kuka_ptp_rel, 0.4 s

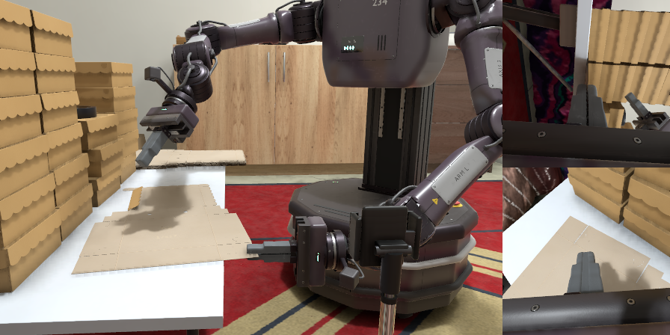R joints 76 45 -92 91 -32 -33 -64, 681 -165 463, 74 11 -67, 6 -99 -10, 0. L joints 22 21 -43 55 -9 36 -65, 622 59 322, 69 -73 0, 0 0 100, 1. Torso joints 264. Camera 1114 491 616, -73 -65 -22, -66 75 0

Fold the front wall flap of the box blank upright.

R: GRIP(1.2)
L: PTP_REL {A1 -1.38, A2 0.97, A3 -0.41, A4 2.97, A5 1.07, A6 -1.72, A7 -1.40}
L: GRIP(4.7)
